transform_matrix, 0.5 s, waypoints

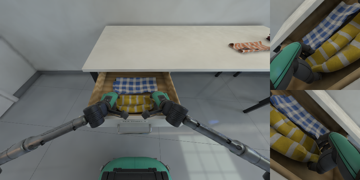R 473 -108 689, 21 3 -98, 97 14 22, 42, tips 15 18 124, 21 76 125, 4 75 125, -13 76 121, -28 78 109. L 472 108 684, 21 -3 -98, -97 12 -21, 42, tips 15 -18 124, 21 -75 125, 4 -75 125, -12 -76 121, -27 -78 109. Base. Head 0 35. Camera 209 0 1152, 62 0 -79, 0 -100 0
right matrix: -0.139 0.967 0.213 0.473 0.990 0.136 0.027 -0.108 -0.003 0.215 -0.977 0.689; gripper: 0.042; thumb: 0.015 0.018 0.124; index: 0.021 0.076 0.125; middle: 0.004 0.075 0.125; ring: -0.013 0.076 0.121; little: -0.028 0.078 0.109
left matrix: -0.124 -0.969 0.213 0.472 -0.992 0.121 -0.027 0.108 0.000 -0.215 -0.977 0.684; gripper: 0.042; thumb: 0.015 -0.018 0.124; index: 0.021 -0.075 0.125; middle: 0.004 -0.075 0.125; ring: -0.012 -0.076 0.121; little: -0.027 -0.078 0.109
base: 0.000 0.000 0.000
head: -0.001 0.618

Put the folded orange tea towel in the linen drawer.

right matrix: -0.135 0.990 0.051 0.459 0.991 0.135 0.001 -0.108 -0.006 0.050 -0.999 0.689; gripper: 0.043; thumb: 0.015 0.019 0.124; index: 0.021 0.075 0.126
left matrix: -0.123 -0.991 0.047 0.456 -0.992 0.123 -0.008 0.108 0.002 -0.048 -0.999 0.686; thumb: 0.014 -0.019 0.125; ring: -0.013 -0.075 0.122
head: -0.001 0.621
